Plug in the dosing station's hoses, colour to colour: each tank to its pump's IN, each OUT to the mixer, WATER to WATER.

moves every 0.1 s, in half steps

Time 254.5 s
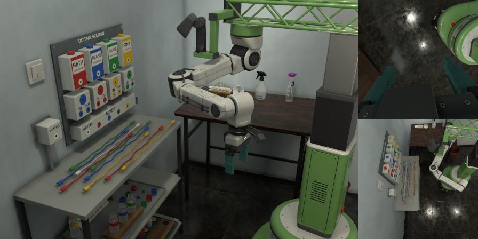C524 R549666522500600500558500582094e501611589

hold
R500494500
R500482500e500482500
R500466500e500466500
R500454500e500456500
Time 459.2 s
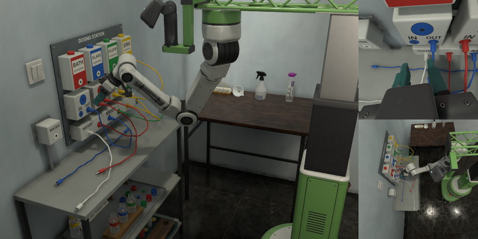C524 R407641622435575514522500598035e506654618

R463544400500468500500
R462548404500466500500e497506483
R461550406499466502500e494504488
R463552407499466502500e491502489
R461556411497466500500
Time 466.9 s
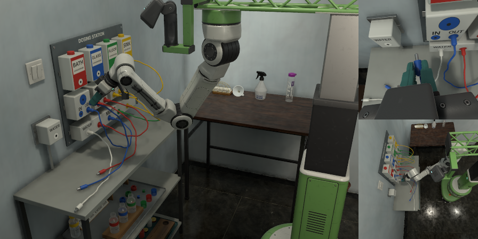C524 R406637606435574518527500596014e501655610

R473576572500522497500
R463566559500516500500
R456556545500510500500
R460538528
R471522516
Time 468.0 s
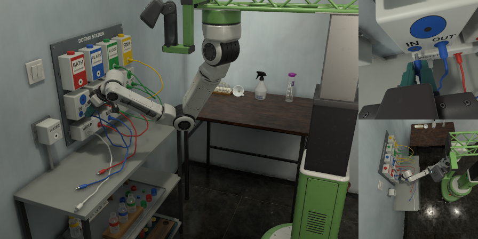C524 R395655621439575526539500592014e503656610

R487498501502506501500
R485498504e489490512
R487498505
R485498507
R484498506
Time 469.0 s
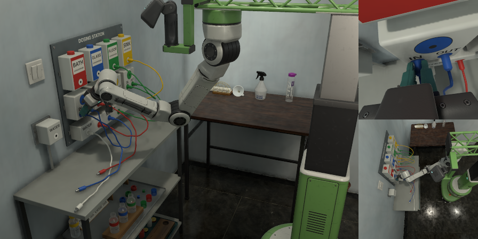C524 R389655623440575528542500591014e498652613

R468496514503500510500
R468496514
R469496512
R471496514504500512500
R472496512
R479498509503500510500
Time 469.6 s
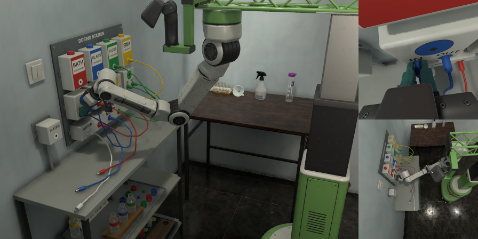C524 R389655624440575528542499591014e497652614

R487498505
R496498502501500508500
R504498498499500504500
R504498498
R504498498
hold
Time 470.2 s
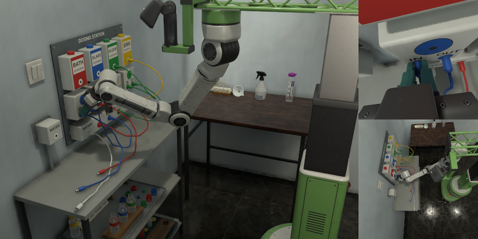C524 R389655624439574528541500591014e498653613

hold
Re504496512
Re504488532
Re506482546
Re504478552
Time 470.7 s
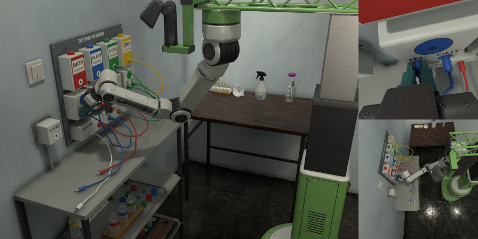C524 R389655624438574528541500591014e499650619

Re505472555
Re504468557
Re503462558
Re500458559
Re498452558
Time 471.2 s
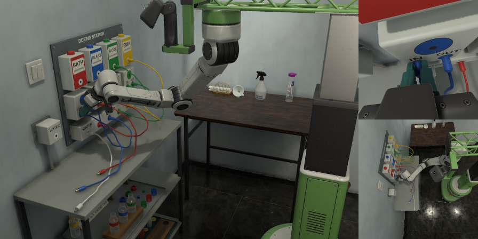C524 R389655624438574528541501591014e500642633

Re498450555
hold
Re498486513
R507498497501502498500
hold
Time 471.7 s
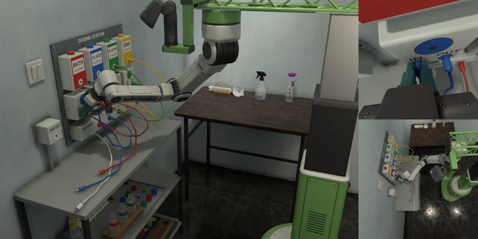C524 R389655624438574528542500591014e499635641

hold
R500498500500500500500
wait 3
R502498501500500500510
R502498501500500500509
hold
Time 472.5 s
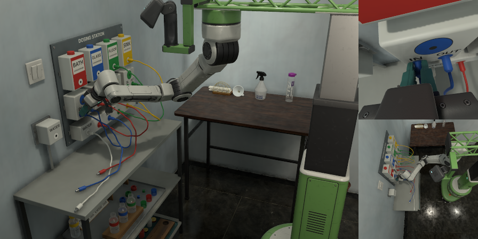C524 R389655624438574528542500591014e499635641

hold
R501498498
R516488492
R533470484500500497500
R549448476500492497500
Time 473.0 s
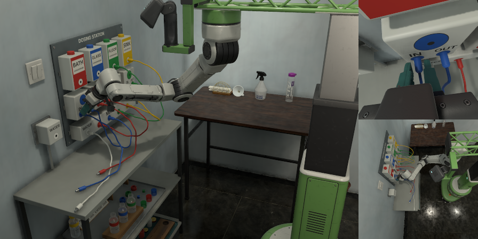C524 R391653623439574528542500591023e500635641

R558432470500482500500e523488526
R556440459500474500500e527488527
R548464443501466498500e526494519
R536500425501460498500e524508505
R528528412498460499500e523518495
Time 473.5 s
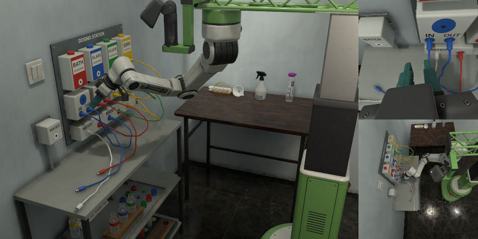C524 R405641609434574512517499599023e507634646

R521548405498460499500e519524487
R519558401500460500500e517524483
R516564401500462500500e511524481
R511566402500462500500e506520482
R506572406500460500500e498516482
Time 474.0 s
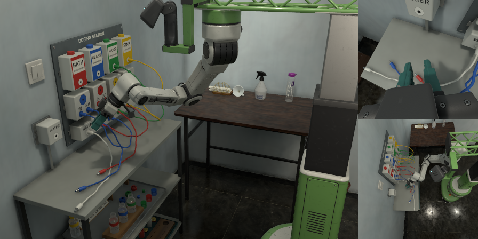C524 R410657583434574488481499598023e510640641

R499576411498460499500e492510484
R490580417498460499500e482506484
R482582421500462500500e470500484
R478586428500464500500
R478590435500468500500
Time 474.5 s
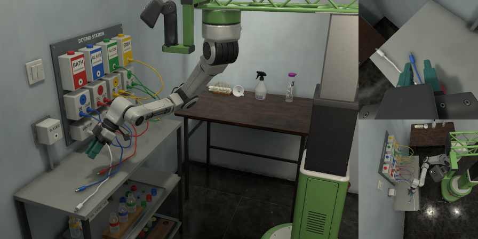C524 R407678561443575466448499585023e504642636

R477586449500476500500
R479578463500484500500
R483562478499492502500
R489542487500496500500
R493522495
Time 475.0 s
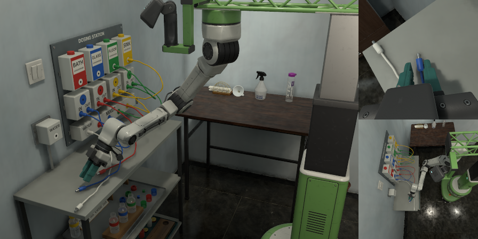C524 R402697552448574458437499577023e499644629

R498508499500500500500
R499500502
hold
R500498500
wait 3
R501498498
hold
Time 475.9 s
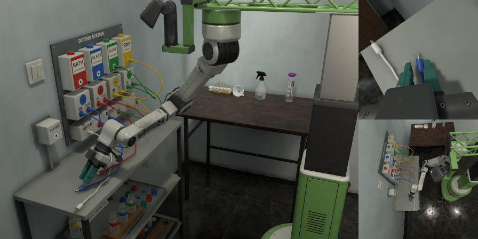C524 R402698551448574458437499577023e499644629

hold
hold
R494518498
R486534495498502499500
R487534494e492506484
R493524495e494502491
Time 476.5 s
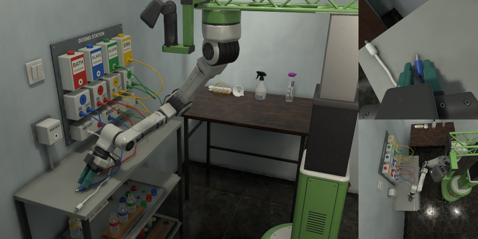C524 R400703550448574458437500578023e497645626

R498516499
R500508497
hold
hold
R500500500500500500477
hold
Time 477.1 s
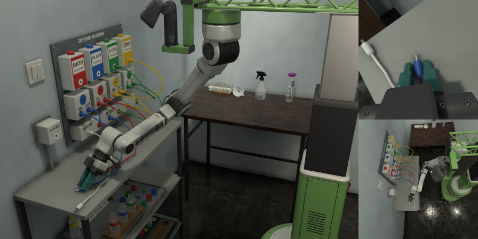C524 R399705550448574458437500578023e497646625

hold
hold
hold
hold
R500494500
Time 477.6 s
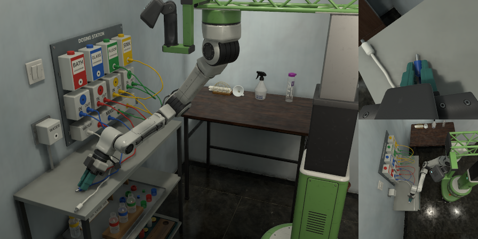C524 R399706550448574458437500578014e497646625

R502476501
R503452507
R507428517500504500500
R511412533500508500500
R518406547500512500500e521476549
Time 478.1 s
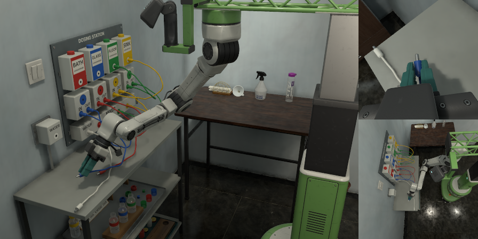C524 R401689555446574460441500581014e499643631

R523408558500514500500
R525410562500514500500
R524412563500514500500
R522412565500516500500
R523414568500518500500e527468544
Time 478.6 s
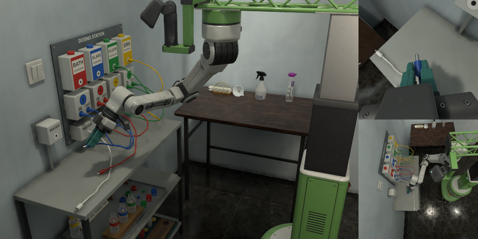C524 R407667570441574467451500587014e507637643

R524420573500518500500
R522422579500520500500
R522426582500524500500
R523432588501526498500
R523438592501528498500e534472534
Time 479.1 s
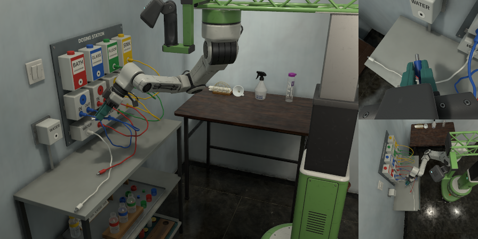C524 R414646594436574481472500596014e516629653

R522440594500528500500e536470533
R519442597500530500500e535472527
R518446599500530500500e533474523
R516452602500532500500e529474521
R512454607500534500500e525474520
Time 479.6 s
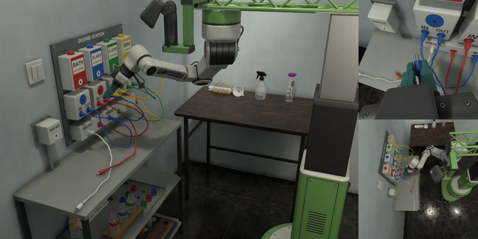C524 R419631621433574500500500600014e525622660

R507460611500536500500e520476517
R503466610500536500500e514476515
R499470612501538498500e508476513
R493474610501536498500e499476512
R478476593502528501500e486476510
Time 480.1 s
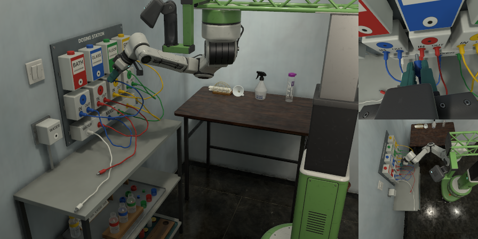C524 R419624648437575520530501595014e528616664

R466476572502520501500e471474509
R465480546502512501500e469478505
R470488525e476484503
R483494510
R494496501500500500500
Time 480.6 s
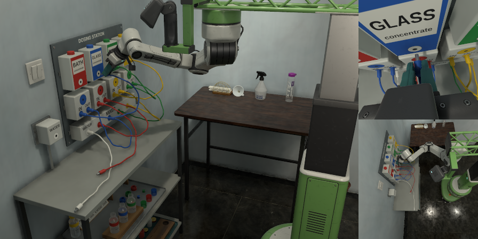C524 R411620659438574526539500592014e522611666

hold
hold
hold
R494500501
R489498502500500497500
R485498504
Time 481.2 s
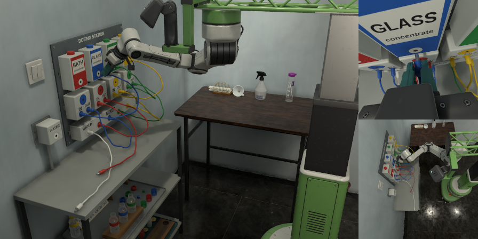C524 R410620659439575526540500592014e521610666

R487498505
R487500505
R485500507
R481500509500500503500
R475500511502500504500
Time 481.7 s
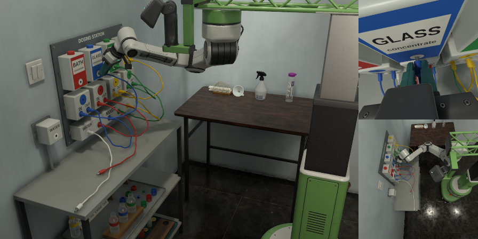C524 R407619661440575526539500592014e518609665

R472498512504500505500
R468498514504500508500
R467498516
R470498515
R471498514503500510500
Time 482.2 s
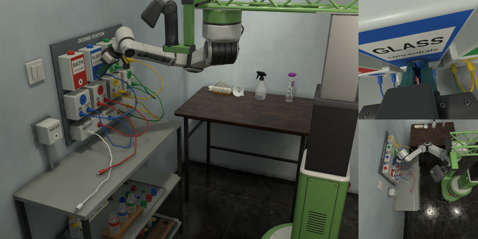C524 R405619661440576526539500592014e516608665

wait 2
R474498513
R479498509
R488498506503500507500e503502500
R496498502e507502500
R504500498502500504500
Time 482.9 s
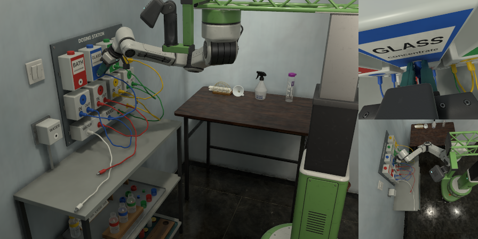C524 R405619661439575526539500592014e517608665

R505500496
hold
hold
R501498498 B500500500
hold
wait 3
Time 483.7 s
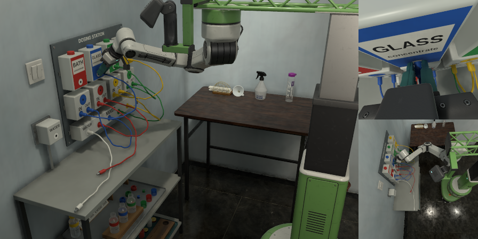C524 R405619661439574526539500592014e517609665

hold
hold
hold
hold
R500498500
hold
hold
R500500500500500500510
R500500500500500500509
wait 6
R503496500
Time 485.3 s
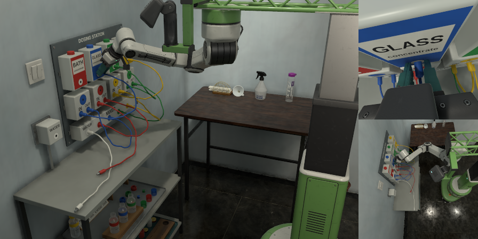C524 R405620661439575526539500592023e517609665

R517486493
R536474484500498500500
R561472472500492500500
R578480462500484500500e567508509
R585502453500474500500e582520502
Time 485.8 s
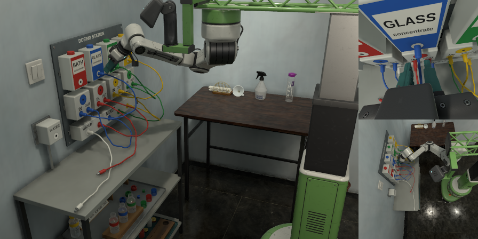C524 R416614656437574523534500594023e526609667

R582526443498468499500e587536491
R563546432498464499500e573546481
R540560420498464499500e552550476
R517570414498464499500e527550473
R500572414500464500500e511546474
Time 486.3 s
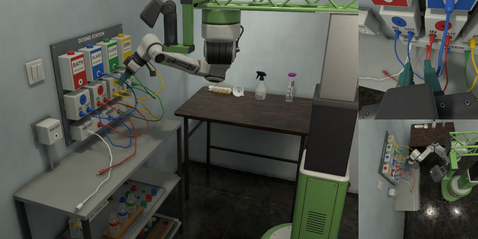C524 R430627637433574502503500600023e542621662

R492572415500466500500e501542474
R489574416498468499500e496540475
R488576417498468499500e491536474
R486576419500468500500e489532477
R486576424500468500500
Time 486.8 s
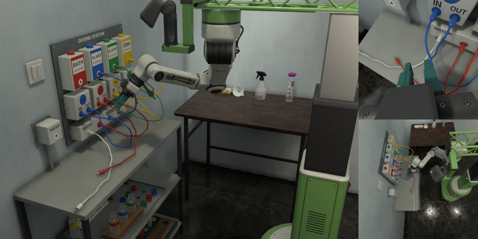C524 R427647615436574482473500596023e541631655

R483580427500468500500
R484582430500468500500
R483584431500468500500
R480586434499468502500
R480588439499468502500
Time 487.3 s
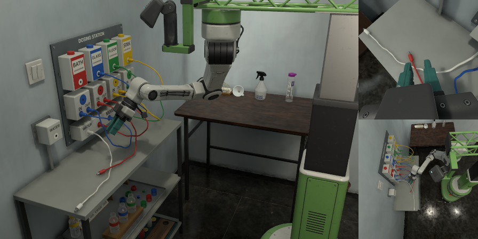C524 R422669596444574464446500584023e534637650

R481588444500472500500
R481588447500474500500
R483584456500482500500
R483576468500488500500
R490558480
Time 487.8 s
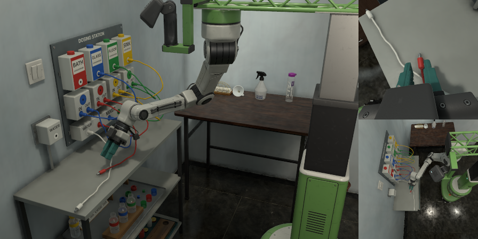C524 R417692584452574453430500571023e524641645

R493538490
R496518495500500500500
hold
hold
hold
hold
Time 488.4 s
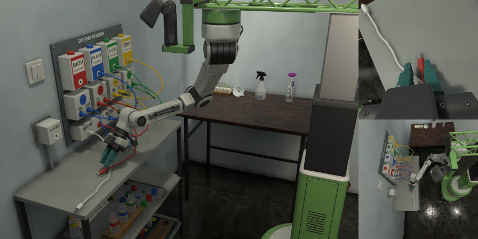C524 R416698582453574452429500571023e522642643

R490518500500502500500
R484536498
R486536495503502500500
R493524495
R497516498500500500500
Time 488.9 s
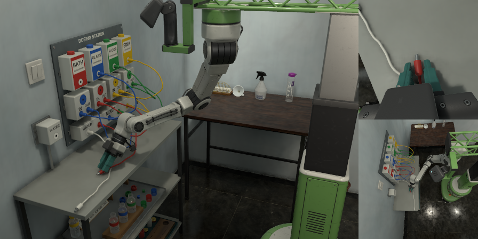C524 R414704582452575454430500572023e520645640

hold
R500502500
hold
R500500500500500500477
hold
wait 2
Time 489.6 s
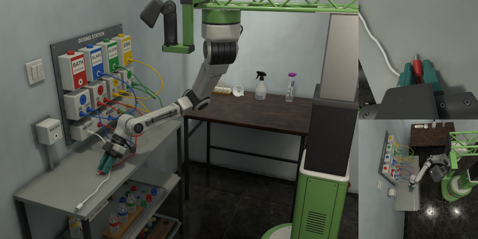C524 R413705581452574453430500571018e520645639

hold
hold
hold
hold
R501486498
R500464500500502500500e501490513
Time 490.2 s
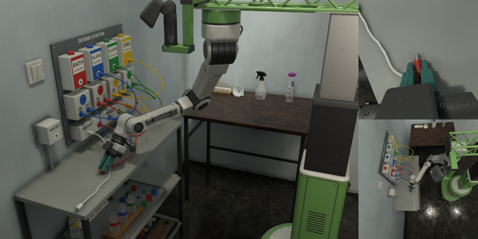C524 R413703581452574453430500572014e520645640

R503436507500508500500
R504414518500516500500
R507400527500526500500
R510398534500534500500
R511402537500538500500
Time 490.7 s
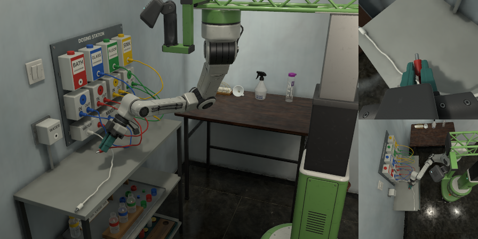C524 R415680588443574465447500585014e526644642

R510402541500540500500
R509402543500540500500
R509404546500540500500
R508406547500538500500
R506408551500538500500e473486510
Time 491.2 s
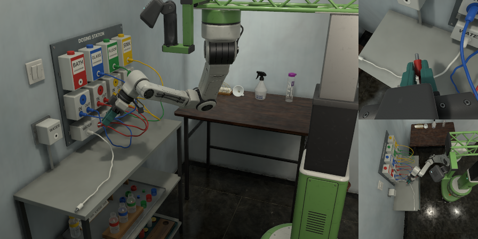C524 R418656599435574485478500597014e527646640

R503410554502540501500e466478517
R501412557502540501500
R496414561500540500500
R488418562500540500500
R471426558500538500500e431448525
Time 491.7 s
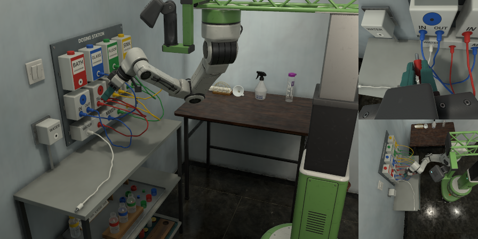C524 R416631616434574512518500598014e515638645

R448436552500538500500e419440521
R435446547502534501500e417442510
R428458539502524501500e430448505
R438470532502514501500
R455482522
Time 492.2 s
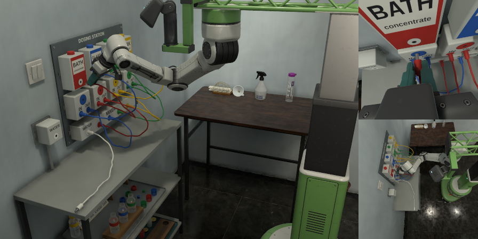C524 R400620627439574527540500592014e497624648

R475492511
R489496505
hold
hold
hold
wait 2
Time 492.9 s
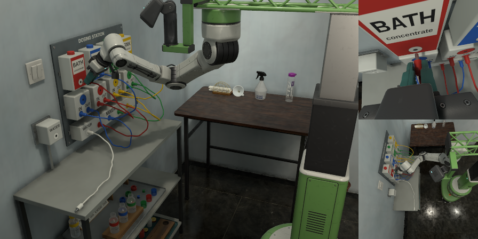C524 R398619628438574527540500592014e495623648

R496502499502500504500
R492502501503502510500
R490502503
R488500504502500504500
R487500505
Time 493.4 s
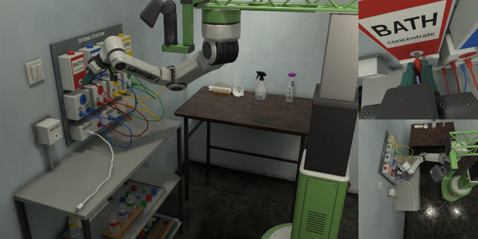C524 R395620628435570529540500592014e495624647

R485500507
R480500508
R476500510500500503500
R475498511501500506500e495492504
R471498514503500507500
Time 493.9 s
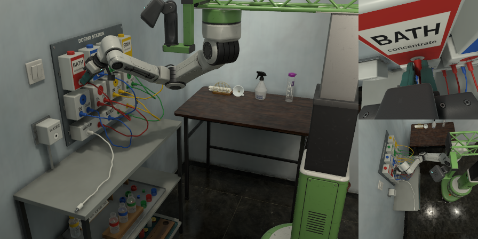C524 R392619629436571528540500592014e494622648

R467498516
R471498514504500508500
R471498514503500510500
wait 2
R475498511
R481498509501500508500
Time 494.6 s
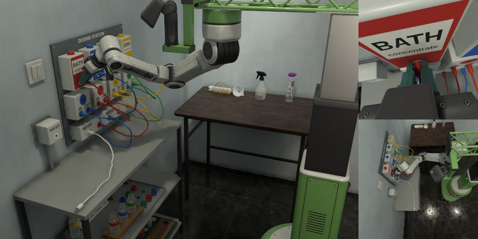C524 R391619630436571529540499592014e493621648

R491500506501500506500
R500500500
R508500496500500503500
R508500496
R508500496
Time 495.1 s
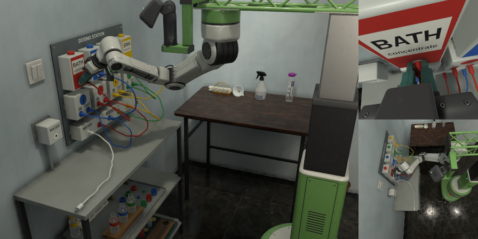C524 R391620630434570529540500592014e494623648

hold
hold
R501498498500500500500 B500500500
hold
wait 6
R500498500500500500510
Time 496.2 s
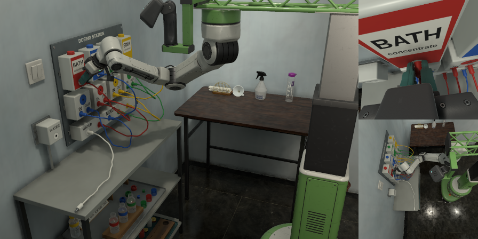C524 R391620630434569529540500592014e494623647

R500498500500500500509
hold
hold
R507498497500500497500
R524484490495500489500
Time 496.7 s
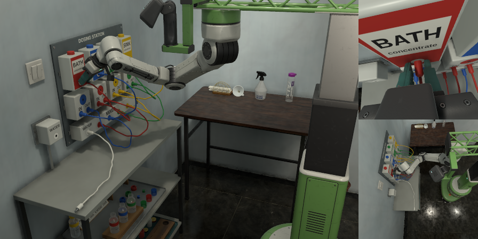C524 R392619629435571528540500592023e494623648

R544466480493498485500
R556442473495490489500e499468522
R559432469498480496500e516446543
R554446455500472500500e531438554
R545476436500464500500e528462537
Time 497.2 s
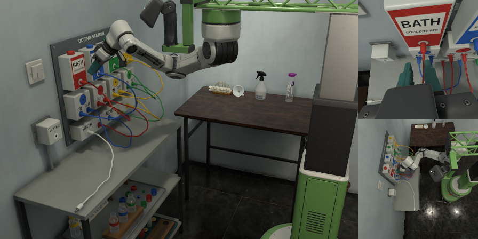C524 R405606622436575519528500596023e496612655

R534514418498460499500e520502510
R523540409498460499500e513530492
R518556402498462499500
R518562402498462499500
R516564401499462502500
